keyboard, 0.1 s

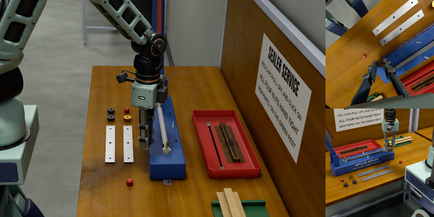R -16 699 1120, 0 100 0, 28 0 96, 23. Base. Camera 806, 2 47 88, 100 -4 0

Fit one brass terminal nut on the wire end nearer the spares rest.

> d10 r7 w2 q3 x23
